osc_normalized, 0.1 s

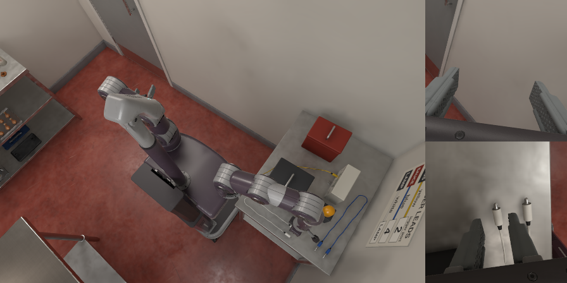R 131 -546 60, 0 -3 -100, -100 0 0, 33. L 203 487 356, 83 50 -25, 56 -78 28, 94. Base. Camera -132 -384 1451, 26 32 -91, 61 -78 -10

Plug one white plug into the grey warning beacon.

[0.000, 0.002, -0.005, 0.000, 0.000, 0.000, 0.30, 0.000, 0.000, 0.000, 0.000, 0.000, 0.000, -1.00, 0.000, 0.000, 0.000]
